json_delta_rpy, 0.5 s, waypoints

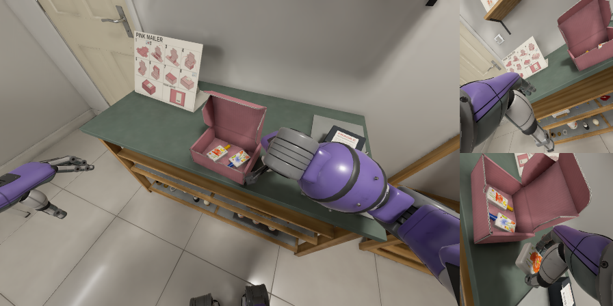R 431 -192 876, 4 -41 -91, 100 7 1, 47, tips 15 16 124, 21 78 125, 4 79 125, -13 74 122. L 401 341 905, 25 -8 -97, -91 32 -26, 96, tips 15 12 123, 21 -105 124, 4 -106 125, -12 -107 122. Base. Head -9 52. Camera 173 -11 1268, 61 -9 -78, -15 -99 0

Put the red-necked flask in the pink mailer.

{"right": {"position": {"x": -15.2, "y": 31.8, "z": -1.3}, "rotation": {"roll": 0.3, "pitch": 0.5, "yaw": 1.4}, "grip": 0.34, "thumb": {"thumb_x": 0.1, "thumb_y": 14.3, "thumb_z": -2.1}, "index": {"index_x": -0.2, "index_y": -9.1, "index_z": -1.1}, "middle": {"middle_x": 0.1, "middle_y": -4.0, "middle_z": -0.7}, "ring": {"ring_x": 0.1, "ring_y": -1.9, "ring_z": -0.3}}, "left": {"position": {"x": -0.2, "y": -0.5, "z": 0.0}, "rotation": {"roll": -0.1, "pitch": 0.0, "yaw": 0.1}, "thumb": {"thumb_x": -0.2, "thumb_y": 0.0, "thumb_z": 0.0}, "index": {"index_x": -0.1, "index_y": 0.4, "index_z": -0.1}, "middle": {"middle_x": 0.0, "middle_y": 0.1, "middle_z": 0.0}, "ring": {"ring_x": -0.9, "ring_y": -0.3, "ring_z": -0.3}}}
